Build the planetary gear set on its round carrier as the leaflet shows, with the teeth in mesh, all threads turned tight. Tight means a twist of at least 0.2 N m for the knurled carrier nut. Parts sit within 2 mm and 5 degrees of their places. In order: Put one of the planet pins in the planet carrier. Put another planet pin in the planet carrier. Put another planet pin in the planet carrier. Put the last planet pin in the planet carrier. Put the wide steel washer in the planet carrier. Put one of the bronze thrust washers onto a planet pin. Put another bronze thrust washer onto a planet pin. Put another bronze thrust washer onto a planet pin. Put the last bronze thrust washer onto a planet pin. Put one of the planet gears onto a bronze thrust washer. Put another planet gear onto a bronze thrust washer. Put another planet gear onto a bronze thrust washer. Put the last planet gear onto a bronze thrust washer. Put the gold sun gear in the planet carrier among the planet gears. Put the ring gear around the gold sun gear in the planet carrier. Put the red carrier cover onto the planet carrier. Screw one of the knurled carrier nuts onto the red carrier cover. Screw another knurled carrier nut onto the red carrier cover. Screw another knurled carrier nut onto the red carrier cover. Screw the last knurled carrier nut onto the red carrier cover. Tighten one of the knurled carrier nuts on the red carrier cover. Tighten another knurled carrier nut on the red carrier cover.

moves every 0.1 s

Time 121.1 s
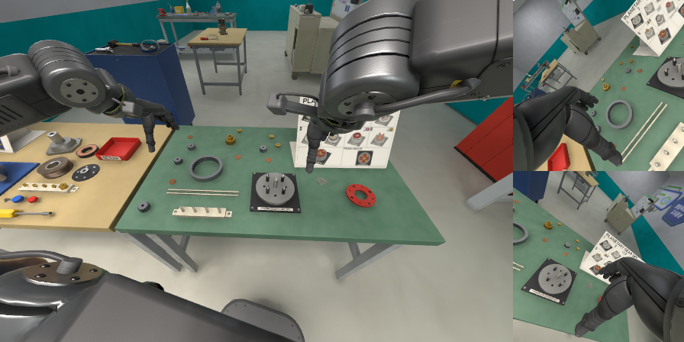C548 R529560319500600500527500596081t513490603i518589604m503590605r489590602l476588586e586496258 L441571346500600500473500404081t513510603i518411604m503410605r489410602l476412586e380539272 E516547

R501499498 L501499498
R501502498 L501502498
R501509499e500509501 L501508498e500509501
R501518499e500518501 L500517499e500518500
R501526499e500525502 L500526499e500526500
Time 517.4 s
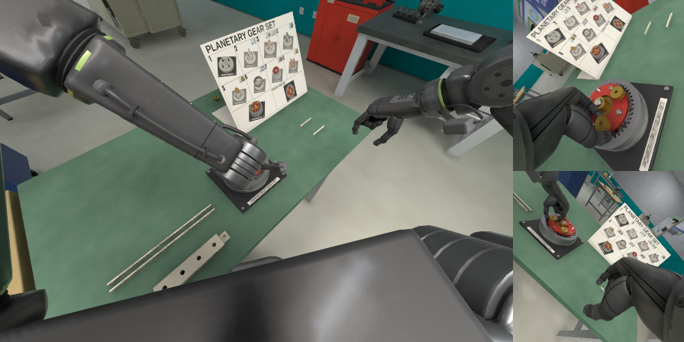C558 R568580326500600500426499567025t512513605i512566606m505536562r491533555l482533550e628563257 L493604317500600499522500402013t512481604i513446606m505464562r492466555l482467550e442509290 E487557

L499499498t502484497i502514495m500500497
L499499498500501500500t501486497i502515495r500500497l501500498
L500499498500518500500t501486497i502516495m500500497l501500498e472514505
L500500499500540500500r500500498e440532508
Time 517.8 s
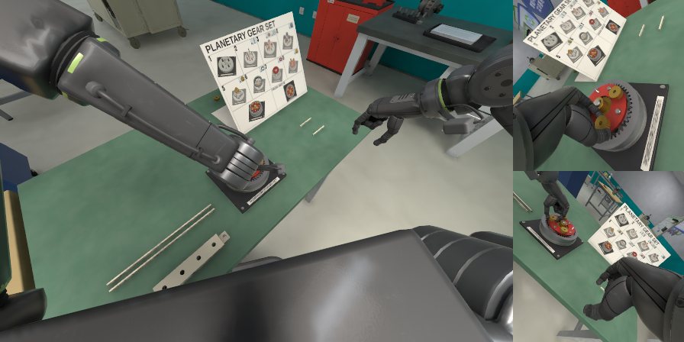C558 R568580326499600500426499567025t512513605i512566606m505536562r491533555l482533550e627563257 L493604317499600499510499401011t512478604i513446606m505463559r492467552l483467547e440510290 E487557

L499500499500557499500m500500497r500500498l500500498e427534501
L498500499500564499500i503517494r500500498l500500498
L499500498500565499500e462500484
L500500498500565499500t499486496i503515495m500500498r500500498l500500498e495476482
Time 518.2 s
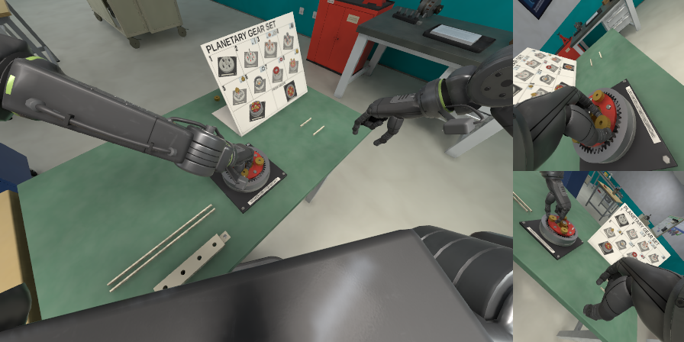C558 R568580326500600500426499567025t512513605i512566606m505536562r491533555l482533550e628563257 L493605317499600499439498421011t514479605i513447605m505463556r492467550l482467545e419517289 E487557

L500500498500560499500
L500498500501553498500e559452485
L500497501501547498500m500500498r500499499l500499499e551471493
L499498500500550499500e530495504
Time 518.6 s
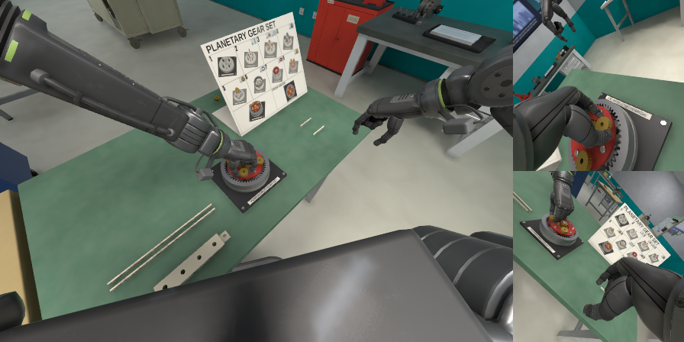C558 R568580327500600500426499567025t512513605i512566606m505536562r491533555l482533550e628563257 L494604317501600501403501475013t513482605i514449605m505463554r492466549l482466544e432504284 E487557

L498499499499557501500e510514514
L498500498499563501500i501511496m500499499r500499499l500499499e499528522
L498500498500565501500e494538526
L497500500500550501500e494534522
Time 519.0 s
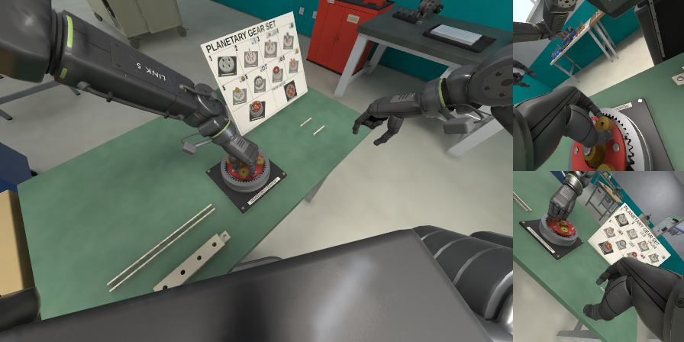C558 R568580327500600500426500567025t512513605i512566606m505536562r491533555l482533550e628563257 L494604316501600500412501548013t514481605i514449605m505463553r492465548l482465543e434511290 E487557

Lt500484496i501510496
L498499501500494502500t499494499i500506498e485509501
L499500500500464501500t499502500i500502499e472500491
L499499500500444500500t499504500i500501499
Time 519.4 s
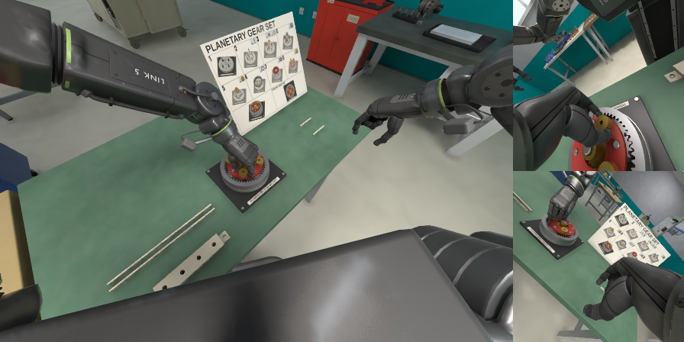C558 R568580327499600500426499567025t512513605i512566606m505536562r491533555l482533550e628563257 L493605316499600500407499538014t513481604i513446605m505462553r492465548l482465543e428516292 E487557

L499499501500436499500t500504500i501500500
L499499501500433500500t500504500
L499499500500432500500i500499500
L498499499501432500500t500501500i500499500
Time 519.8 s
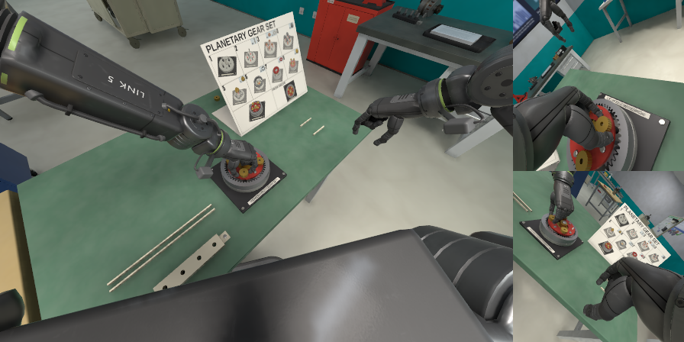C558 R568580327500600500426500567025t512513605i512566606m505536562r491533555l482533550e628563257 L494605317500600499409500460018t513485604i514445605m505462553r492465548l482465543e429506285 E487557

L498499500501432500500t500498500i500496500m500501502r500500502l500500501
L497499500501432500500t500497500i500496500m500501506l500501502e542483493
L497500500501432501500i499500500m500501509r500501508l501502507e530498504
L496500499500433501500t499497500i499504500e514515517
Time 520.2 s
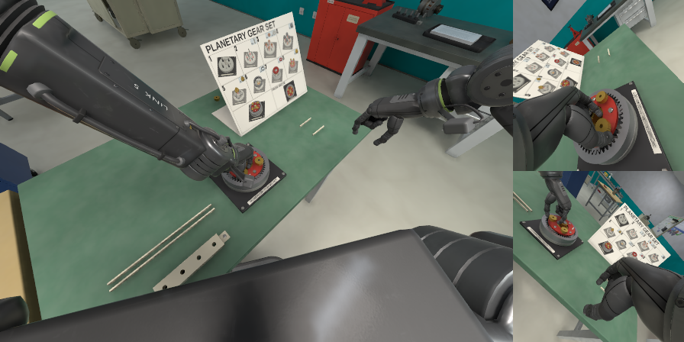C558 R568580327500600500426499567025t512513605i512566606m505536562r491533555l482533550e628563257 L493604318501600500467501406018t513484605i513443605m505464560r492466552l482467547e441500282 E487557

L495501498499433502500t500499500i499504500e506530527
L496501497499449502500i500505500l500500502e502530525
L497501496499471502500i500505500e502520516
L498500497500489501500i500505500
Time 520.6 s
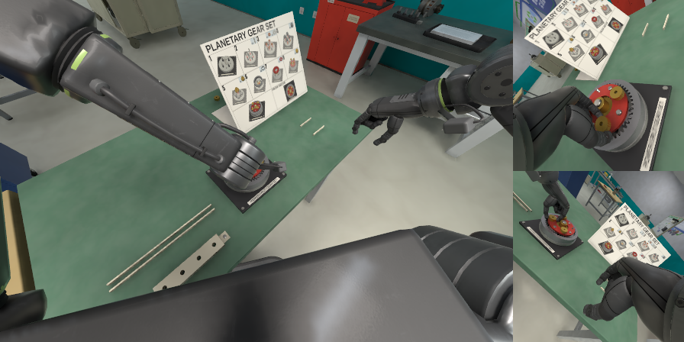C558 R568580326500600500426500567025t512513605i512566606m505536562r491533555l482533550e628563257 L493604317500600499521499402015t513483605i513446606m505464562r492466556l482467550e442508289 E487557

L499499497t500496500i500504499
Lt500490499i501509497m500500499r500500498l500500499
Lt501485497i502514495m500500497l500500498
L499500498t501486496i503516494r500500497l501500498
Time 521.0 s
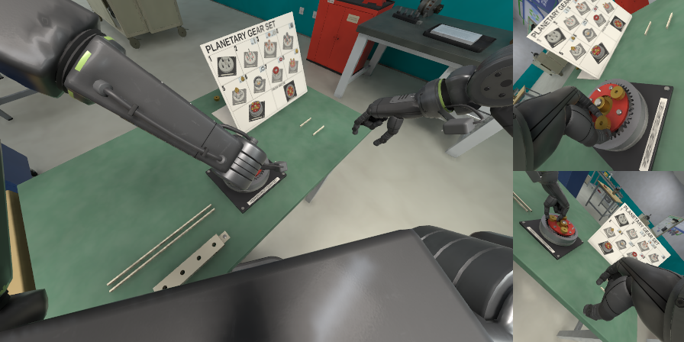C558 R568580326500600500426499567025t512513605i512566606m505536562r491533555l482533550e628563257 L493604317500600499522500402012t513479604i513446606m505464560r492466554l482467549e442509290 E487557

L499500498500516500500m500500497l501500498e476513505
L500500498500538500500m500500497r499500498l501500498e443531508
L500500499500556499500t501488497r499500498l500500498e428534501
L499500499500564499500m500500497r500500498l500500498
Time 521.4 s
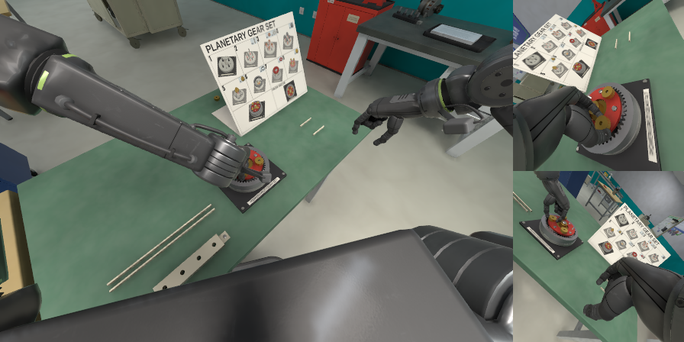C558 R568580326500600500426499567025t512513605i512566606m505536562r491533555l482533550e628563257 L493605317499600499476499403011t513479604i514447605m505463557r492466552l483467546e428516291 E487557

L499499498500566499500e459501483
L500500497500566500500m500500498r500500498l500500498e490478482
L500500498500561499500m500500498r500500498e529456482
L500498500501554498500e557451485
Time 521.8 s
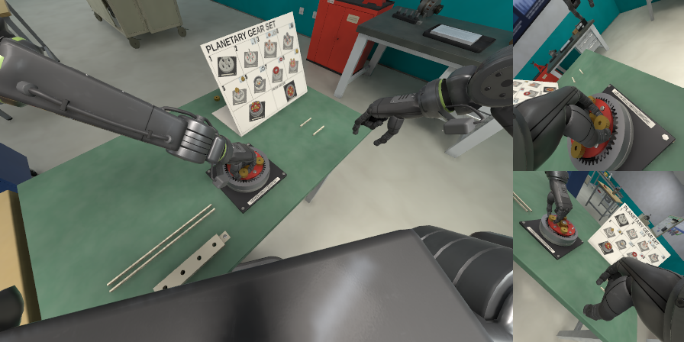C558 R568580326500600500426499567025t512513605i512566606m505536562r491533555l482533550e628563257 L493605316498600499415498447012t513479604i514447605m505463554r492466549l482467544e422511286 E487557

L500497501501547497500e553468492
L499498499500550499500t501485497i501513496m500499499r500499499l500499499e533492503
L498499498499557500500e512512513
L497499498499563501500t499484496i501510496m500499499e500526521
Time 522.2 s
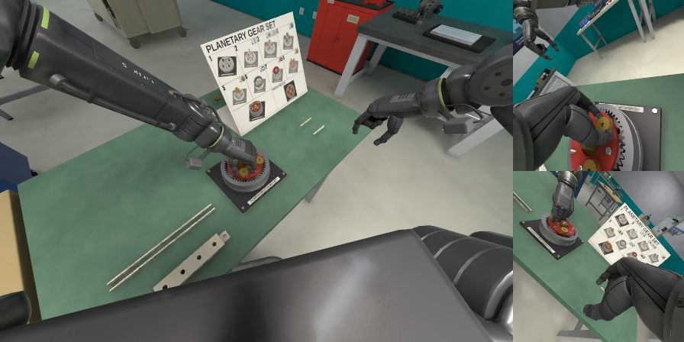C558 R568580327500600500426500567025t512513605i512566606m505536562r491533555l482533550e628563257 L494604317501600501400501508013t515482605i513450605m505463553r492466548l482466544e435505286 E487557

L497500498500566502500e494538526
L497500500500552502500t498483496i502511496r499499499l500499499e494535523
L497500501500530501500t498485496
L498499501500498501500t499494499i501506498r500500499e486510502
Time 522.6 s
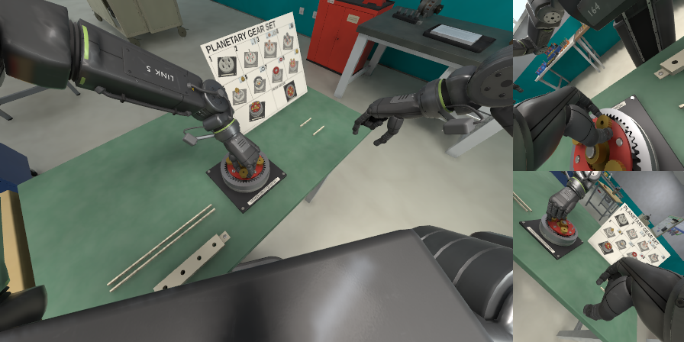C558 R568580326500600500426499567025t512513605i512566606m505536562r491533555l482533550e628563257 L493605316500600500419500559012t516480604i513447605m505462553r491465548l482465543e433516293 E487557

L498500500501467501500t500502500i500502499r501501501l500501501e472501492
L499499500501446500500t500503500i500501499l500501501
L499499500500436499500t500504500i500500499
L499499500500433499500t500503500i500499500
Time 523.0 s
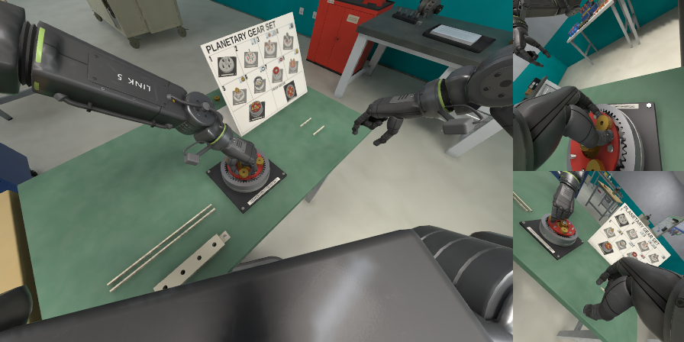C558 R568580327500600500426500567025t512513605i512566606m505536562r491533555l482533550e628563257 L494605317500600500400500501016t515483604i513446605m505462553r492466549l482466544e426513288 E487557

L498499500500432500500t500503500
L498499500500432500500t500501500
L497499500501433500500t499498500i500496500m500501504r500500502l500500502
L497499500501433500500t498497500m500500505r499500505e541483492
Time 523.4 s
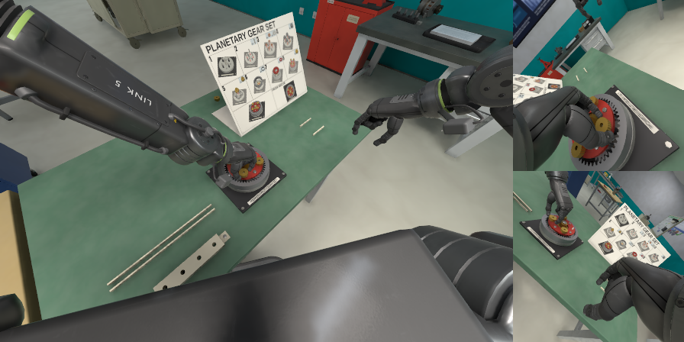C558 R568580327500600500426500567025t512513605i512566606m505536562r491533555l482533550e628563257 L494605317501600499431500428018t515484604i513443605m505463555r492466550l482466545e435501282 E487557

L496499500501433501500t498498500i500498500m500501508l501501506e529497502
L496500499500432501500t498499500i500503500m500500507r499500505e515514515
L496501497499433501500r500500503e506530527
L496501496499447502500i500504500e503531526
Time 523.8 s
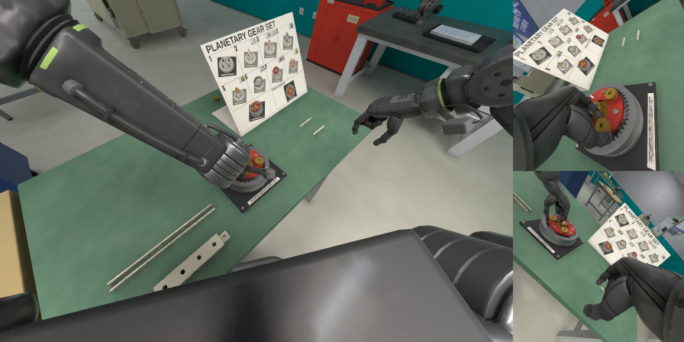C558 R568580327500600500426500567025t512513605i512566606m505536562r491533555l482533550e628563257 L493604318501600500504500400017t512484604i513445605m505463562r492466555l482467550e442504286 E487557

L497501496499469502500i500504500e502522517
L498500497i500504500
Lt500498500i500501500
Lt501493499i501505498m500500499r500500499l500500499
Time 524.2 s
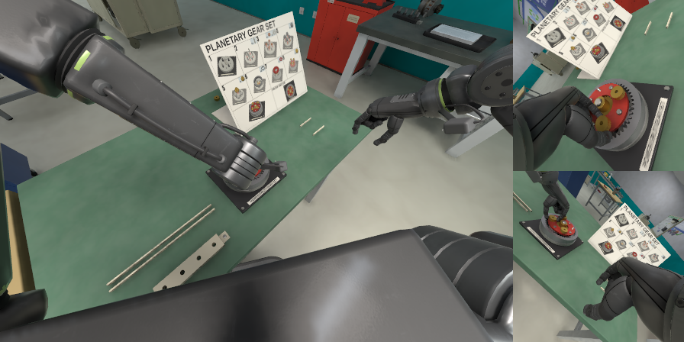C558 R568580326500600500426499567025t512513605i512566606m505536562r491533555l482533550e628563257 L492604317500600499522499402015t513482604i513445606m505463563r492466555l482467550e442509290 E487557

Lt501488498i502510497m500500497r500500497l500500498
Lt501485496i502515495
L500500498500514500500t501487497m500500497l501500498e480511505
L500500498500536500500t501487497i502515495m500500497r500500498l501499498e446529508
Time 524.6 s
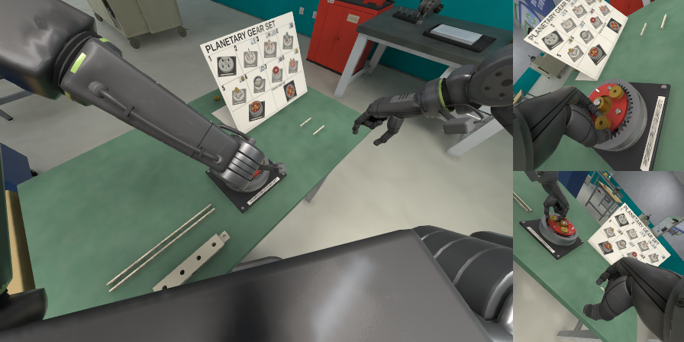C558 R568580327499600500426499567025t512513605i512566606m505536562r491533555l482533550e627563257 L492605317499600499513499401011t513479604i513446605m506463559r492466553l483467548e440510290 E487557

L500500499500554499500r500500498e429535503
L499500499500563499500m500500497r500500498l500500498
L499499499501566499500r500500498l500500498e456504484
L500500498500566499500e486481481
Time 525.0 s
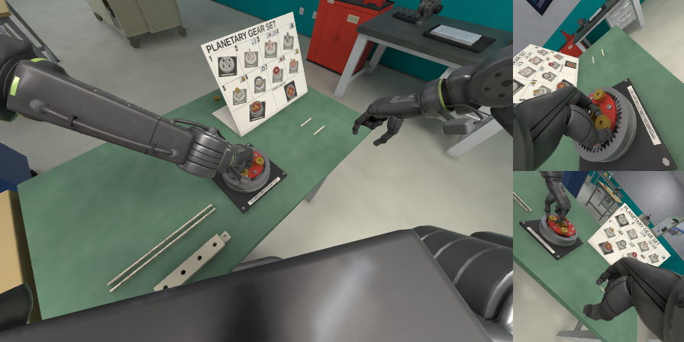C558 R568580326500600500426499567025t512513605i512566606m505536562r491533555l482533550e628563257 L493605317498600499442498419012t514479604i513446605m506463556r492466550l482467545e420518289 E488557

L501500498500562499500m500500498r500500498l500500498e525458482
L501499500501554498500e557450484
L500497501502548497500e555465491
L499498500500549499500t501485496i501513496m500499498r500499499l500499499e534489501
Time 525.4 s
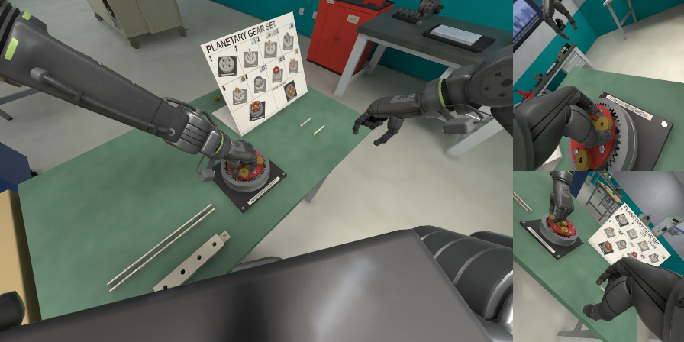C558 R568580327500600500426499567025t512513605i512566606m505536562r491533555l482533550e628563257 L494604317501600502404501472013t514482605i514449604m506463554r492466549l482467544e432504284 E487557

L498499498499556500500i501510497e513511513
L497500498499563502500e500525521
L497500498500566501500e494537526
L497500500500554502500r499499499l500499500e493536523
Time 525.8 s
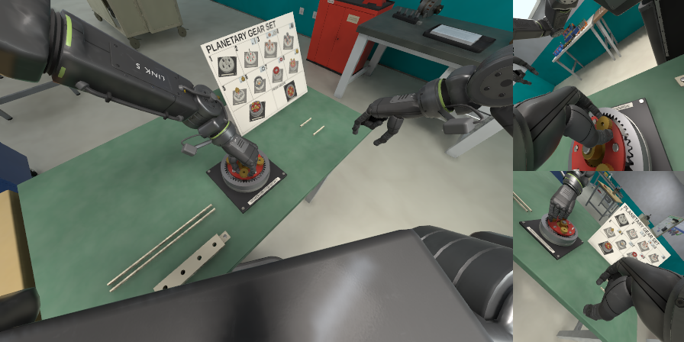C558 R568580327500600500426500567025t512513605i512566606m505536562r491533555l482533550e628563257 L494605316501600500410501545013t515481604i513449605m506462553r492465548l482466543e434510289 E487557

L497500500500532501500
Lt498484496i502512496
hold
hold
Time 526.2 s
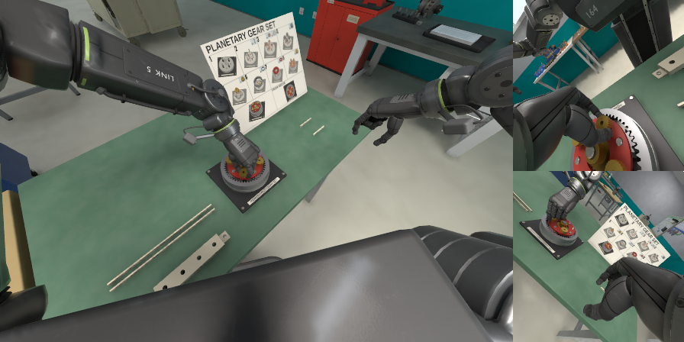C558 R568580327500600500426499567025t512513605i512566606m505536562r491533555l482533550e628563257 L493605316500600500420500560012t515479604i513447605m506462553r491464547l482465543e433517293 E487557

L499500501501478501500t498489498i502511497e482501495
L499500501501455501500t499497499i500504499e471495488
L499499500500439500500t501501500i499500500
L499499500500434499500t501502500i500499500
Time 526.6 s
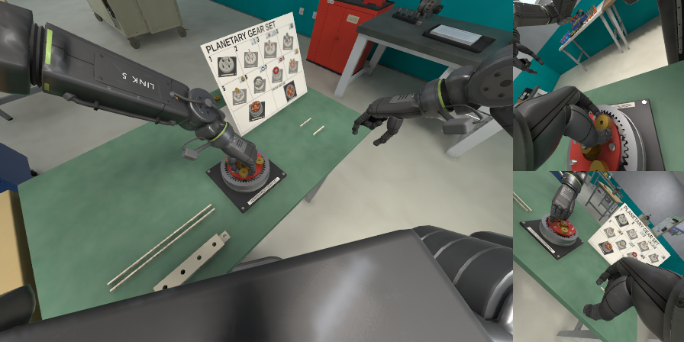C558 R568580327500600500426499567025t512513605i512566606m505536562r491533555l482533550e628563257 L493605317499600500401499513014t514481604i512445606m506462553r491464547l482465543e426515290 E487557

L500499500500433499500t501502500i500499500
L499499499500433500500t501502500i500498500
L498499499501433500500
L498499499501432500500t501501500e544476488
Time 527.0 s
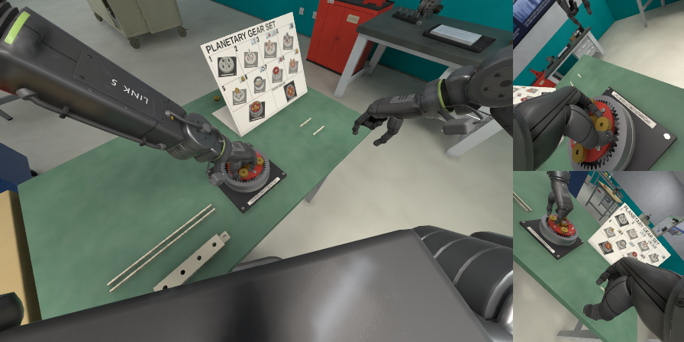C558 R568580327500600500426500567025t512513605i512566606m505536562r491533555l482533550e628563257 L494605317500600499422500437018t515483604i512443606m506462553r491464547l482465543e433503283 E487557

L497499500501432500500e537489496
L496500500501432501500t498499500i501505500m500502510r500502508l501502507e524504507
L495501498500433501500i501507500e511521520
L496501496499437502500t498499500e504533529
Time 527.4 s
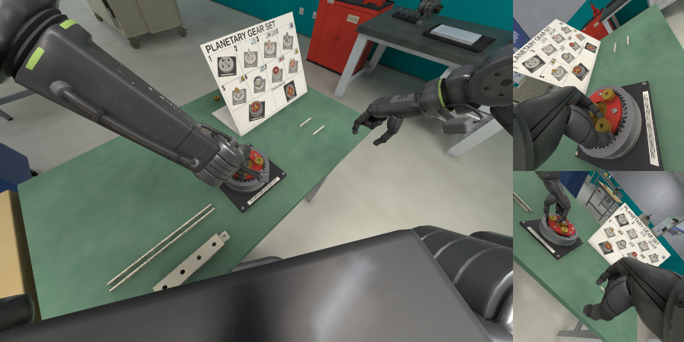C558 R568580327500600500426500567025t512513605i512566606m505536562r491533555l482533550e628563257 L493604318501600500493500400016t513484604i513448606m506464561r491466554l482467549e442502284 E487557

L497501495499456502500i500507500e502528524
L498501496499477502500t500496500i500505499e502517513
L498500496t500491498i501511496m500499498r500500499l500500499
Lt501486497i503516493m500500497r500500497l500500498
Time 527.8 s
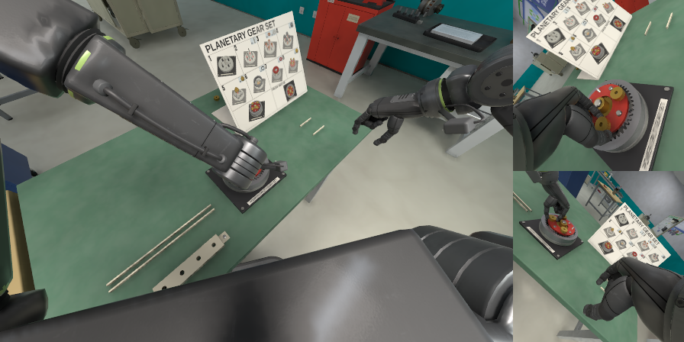C558 R568580326499600500426499567025t512513605i512566606m505536562r491533555l482533550e628563257 L493604317500600500522500402013t513481604i513447606m506463562r491466555l482467549e442509290 E487557

Lt501486497i503518493
L499500497500504500500m500500497l501500498
L499500497500523500500t500488497m500500497r500500498l501500498e466517507
L499500497500544500500i503517494r500500498e436534507
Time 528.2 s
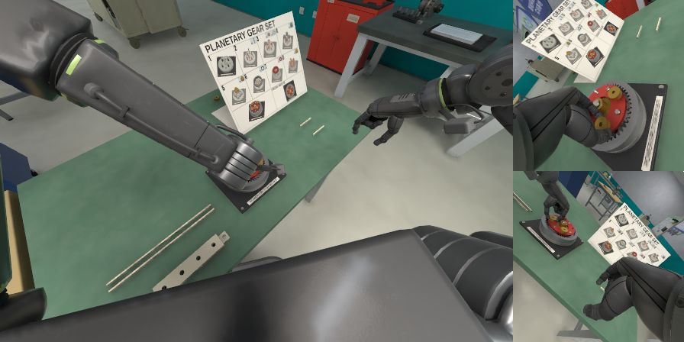C558 R568580326499600500426499567025t512513605i512566606m505536562r491533555l482533550e627563257 L493604317499600499507500400011t514479604i513447606m506463558r491466552l482467547e439511290 E487557

L498500498500559499500m500500497r500500498l500500498
L498500498500565499500
L499500498500566500500t499488497m500500497r500500498l500500498e466496483
L500501497500565500500e502471482
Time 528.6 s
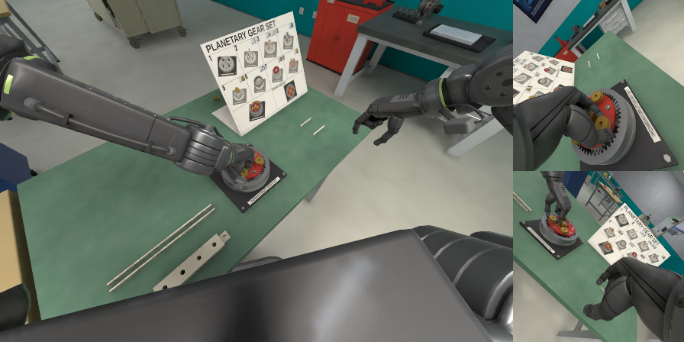C558 R568579326499600500426499567025t512513605i512566606m505536562r491533555l482533550e628563257 L493605317498600499436498423011t515479604i515448606m506463555r491467550l482467545e419517288 E487557

L500500498500559499500
L499498500501552497500m500499498r500499498l500499499e559453486
L499497501501547497500e547475495
L498498500500552499500e525499506
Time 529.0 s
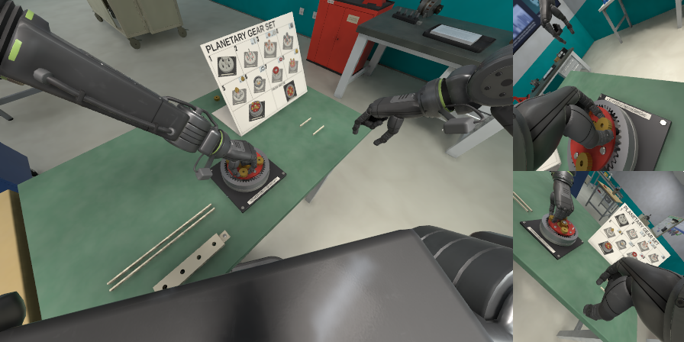C558 R568580327500600500426499567025t512513605i512566606m505536562r491533555l482533550e628563257 L494604317501600501403502477013t515483604i515451605m506463553r492466548l482466544e433504284 E487557

L497499499499559501500e507517516
L496500499500564502500t498484496i500512495r500499499l500499499e498530523
L496500500500564502500e493539526
L496500501500546502500e495532520
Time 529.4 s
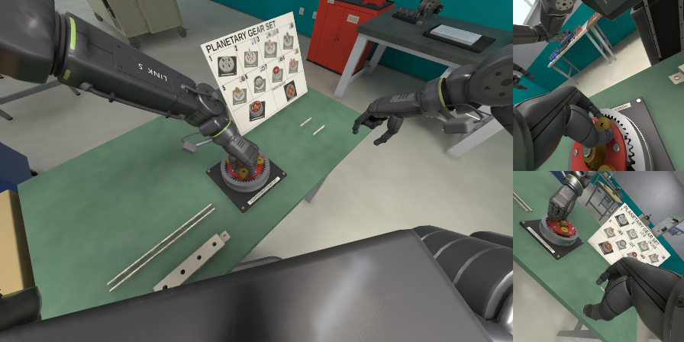C558 R568579327500600500426499567025t512513605i512566606m505536562r491533555l482533550e628563257 L494604316501600500413501550013t517481604i513449605m506462553r492465547l481465543e434512291 E487557

L497500502500524501500
Lt496487497i503516494r500499500
L499499502501502500500
L499500499500500500500
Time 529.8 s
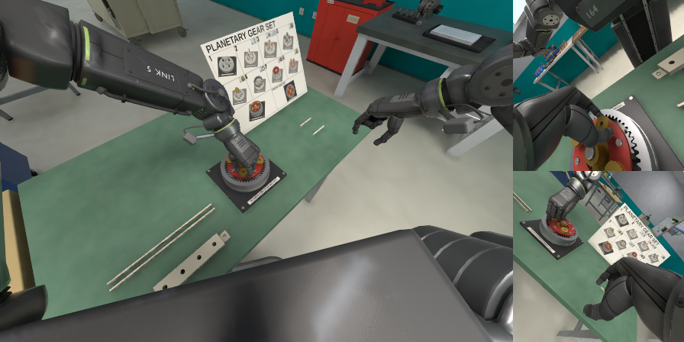C558 R568579327500600500426499567025t512513605i512566606m505536562r491533555l482533550e628563257 L493605316500600500420500560012t517480604i514448606m506462553r492464547l481465543e433517293 E487557

Lt494488497
hold
hold
hold
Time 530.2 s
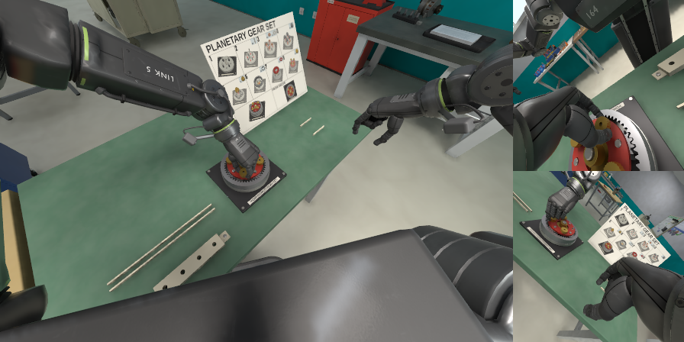C558 R568580327500600500426499567025t512513605i512566606m505536562r491533555l482533550e628563257 L493605316500600499420500560012t514480604i514448606m506462553r492464547l481465543e433516293 E487557

L500500499
hold
hold
hold
